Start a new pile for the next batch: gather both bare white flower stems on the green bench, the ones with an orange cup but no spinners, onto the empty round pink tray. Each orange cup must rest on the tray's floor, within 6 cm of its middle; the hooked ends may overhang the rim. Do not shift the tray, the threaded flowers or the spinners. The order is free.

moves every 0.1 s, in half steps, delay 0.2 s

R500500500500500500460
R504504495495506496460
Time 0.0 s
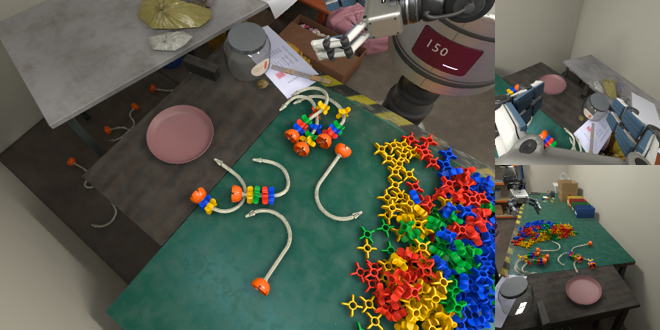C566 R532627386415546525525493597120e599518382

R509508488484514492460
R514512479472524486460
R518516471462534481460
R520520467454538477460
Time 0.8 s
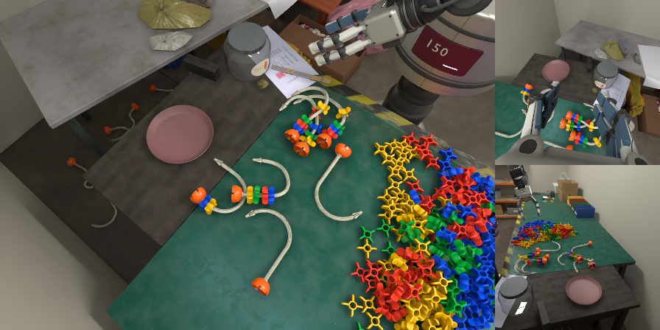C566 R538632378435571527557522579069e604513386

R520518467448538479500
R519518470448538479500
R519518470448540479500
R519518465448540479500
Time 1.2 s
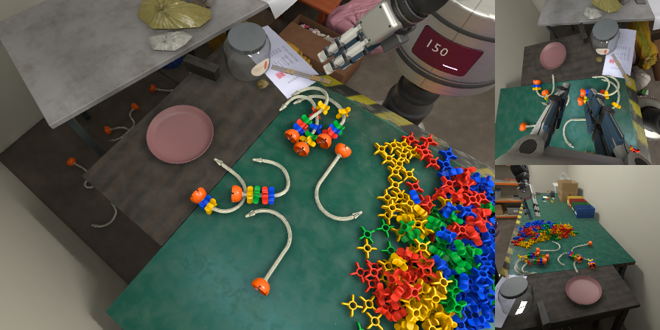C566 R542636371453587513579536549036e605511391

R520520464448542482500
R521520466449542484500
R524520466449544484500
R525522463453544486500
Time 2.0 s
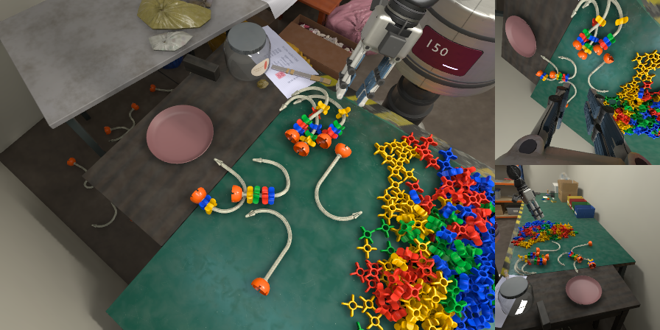C566 R549643355467590471592525471036e600511395

R523520464473532501500
R517514476482522504500
R509508488492512503500
hold
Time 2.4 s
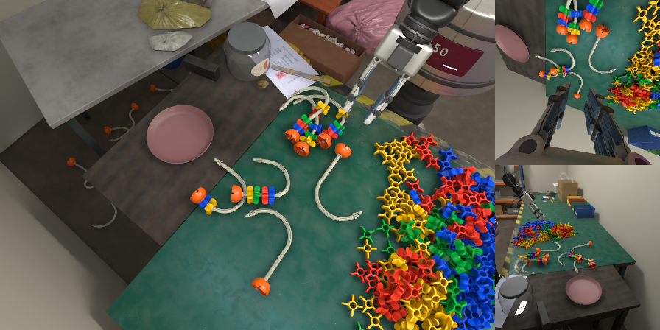C566 R554648348458582461581515443036e598515388

hold
hold
hold
R500508500e500506503
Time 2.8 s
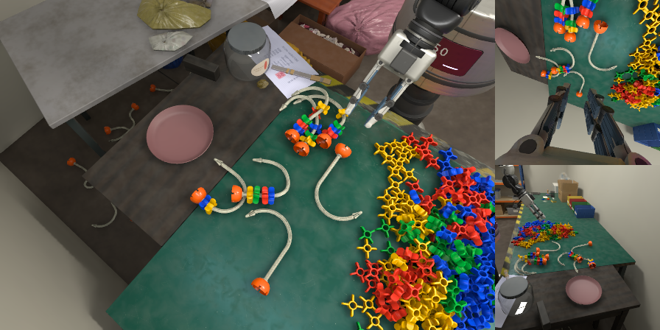C566 R555648347456581461579515440036e598517385

R500518500e498518501
R500532500e501530502
R500540500e501540502
R500550500e496550498
R500554500e492552493
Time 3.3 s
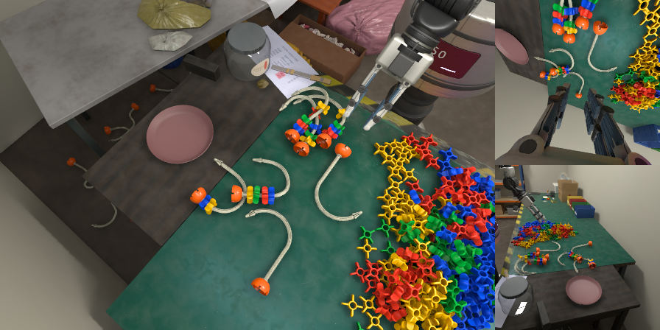C566 R555652347456581461579514440036e598520385

R500552500e494550495
R500546500e499546498
R500544500e501544502
R500548500e500546500
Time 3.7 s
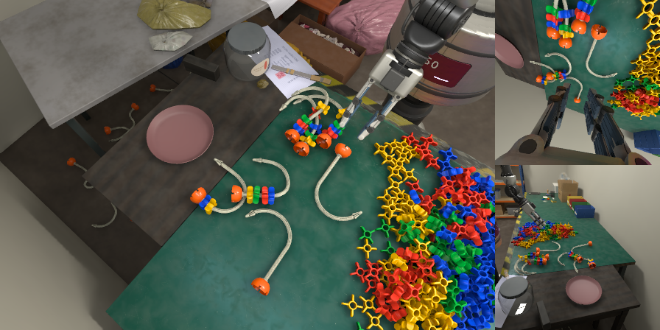C566 R555662347456581461579515440036e597531384

R500548500e500548500
R500546500e500546500
R501544502e500544500
R501542502e501542502
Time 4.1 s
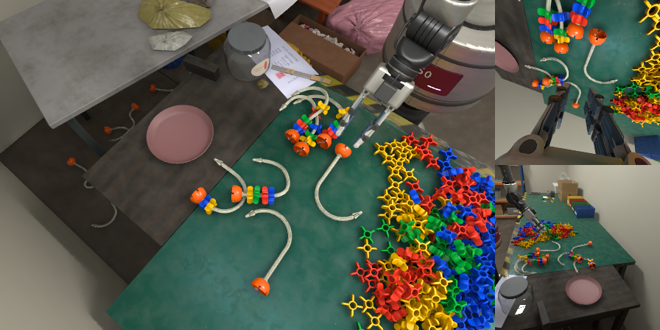C566 R555672347456581461579515440036e597540384

R500546500e500544500
R500544500e501544502
R500544500e501544502
R500544500e501544502
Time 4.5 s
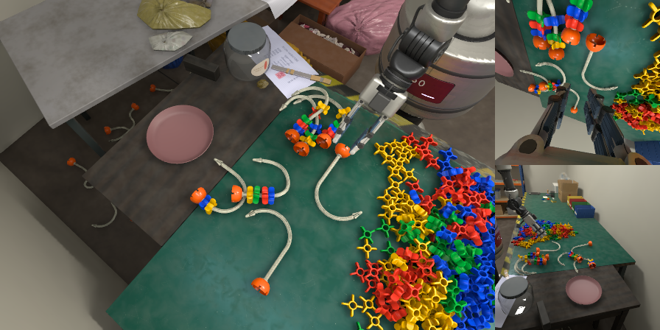C566 R555681347456581461579515440036e597549384

R500546500e500544500
R500544500e501544502
R500536500e508538507
R500526500e509528508
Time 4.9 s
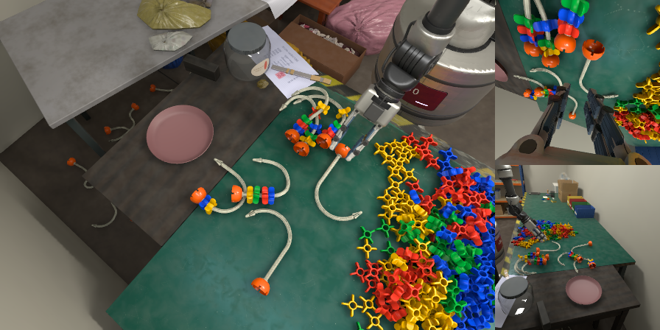C566 R555690347456581461579515440036e597559384

R500514500e505514506
hold
hold
R499504498500500500496
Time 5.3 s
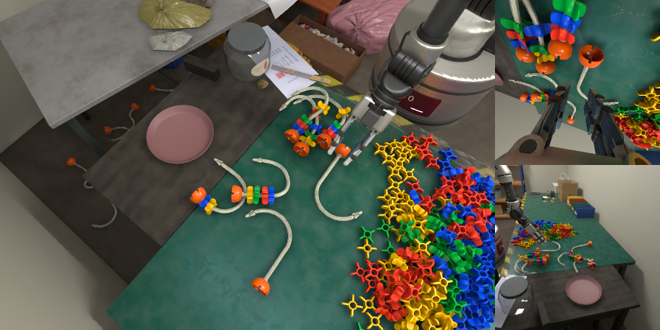C566 R555696347456581461579515440036e598565386

R495518494
R490536490
R488550491499500498500
R489554493
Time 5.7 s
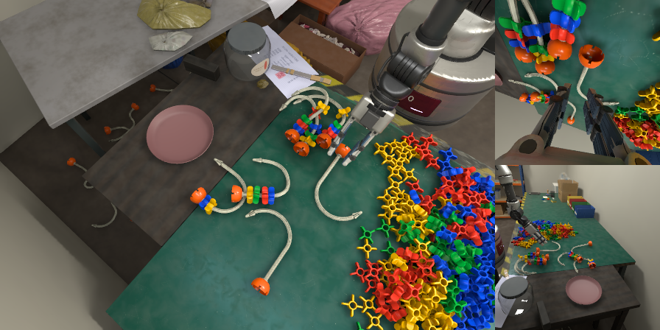C566 R554697346456581461579515440032e597566385

R494544495
R498534497500502500500
R499528498
R499526498
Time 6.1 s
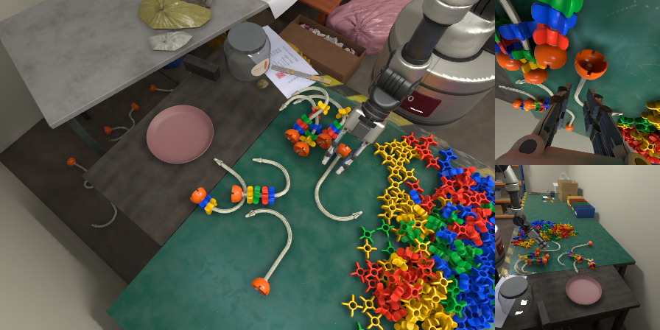C566 R552707345456581461579514440032e590574378

R499516498
hold
hold
R500500500500500500468
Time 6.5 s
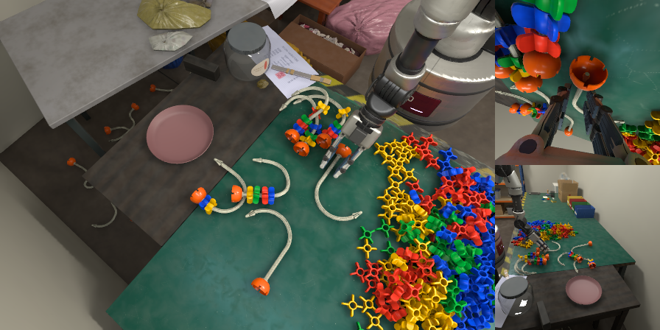C566 R552712344456581461579514440032e587579376

hold
hold
hold
hold
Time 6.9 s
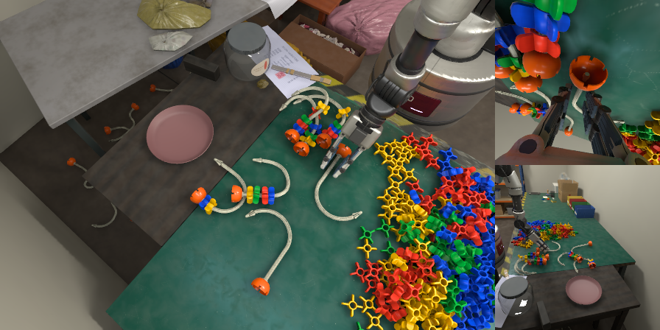C566 R552712344456581461578514440025e587579376

hold
hold
hold
hold
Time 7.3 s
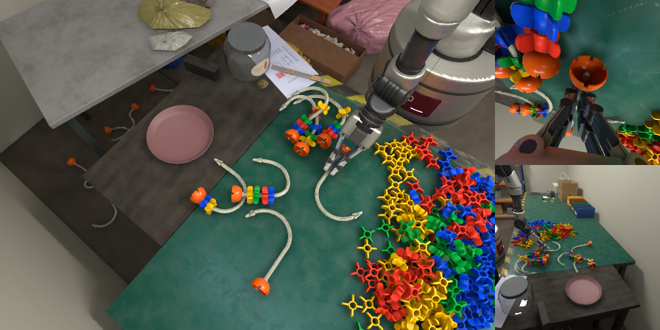C566 R552712344456581461578514440008e587579376

hold
R500476500
R498450501
R490420503497502502500
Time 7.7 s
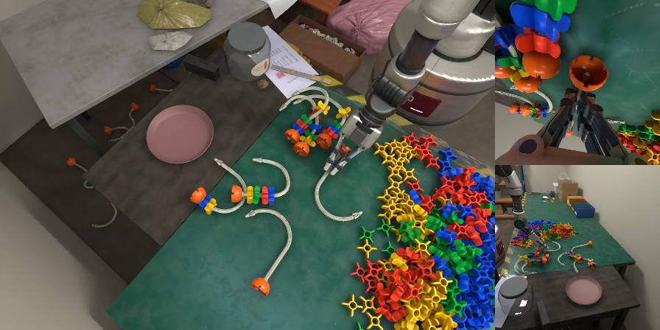C566 R552712344456581461579514440008e587579376

R475408507495504504500
R446412512494508505500
R418426521495512504500
R392454528498516504500
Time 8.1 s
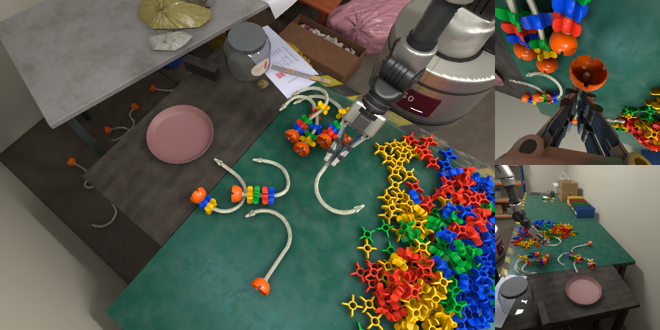C566 R548696345454579460577514438008e595567384

R379478531500518503500
R377494530500518503500
R375500531501518504500
R375500531502516503500
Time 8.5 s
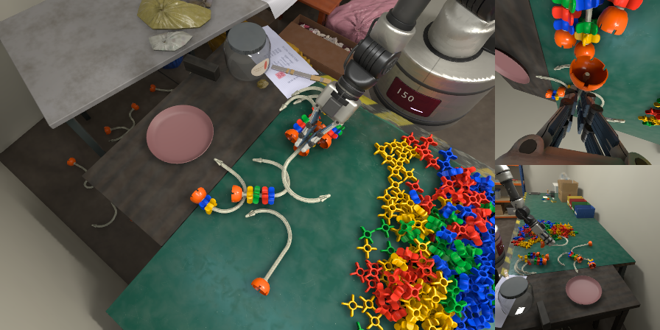C566 R526687351448578464570514430008e593564393

R375500531502514503500
R376500533504512505500
R378502532502512506500
R375502531502512506500
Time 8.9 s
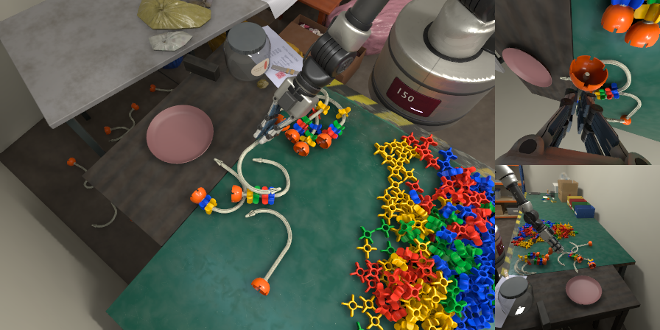C566 R501687358444577471562516423008e583570396

R375502531503512508500
R373500533505510509500
R372500534505510509500
R372500534503510510500
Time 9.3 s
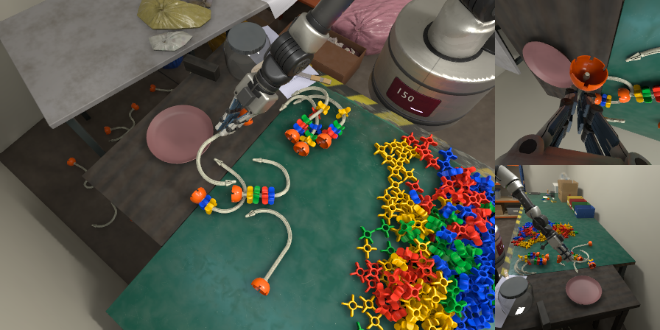C566 R473687365438575479554521418008e570583398

R373504535501510512500
R378518532504508512500
R385536528506508511500
R413564522508508507500
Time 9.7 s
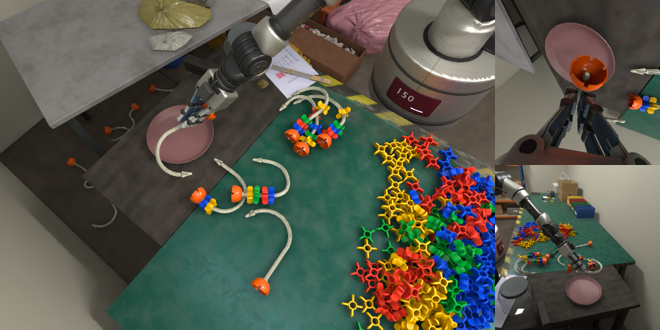C566 R450688371433572484547525416008e562595399

R444584516507506502500
R472580506
R487564500
R498544497
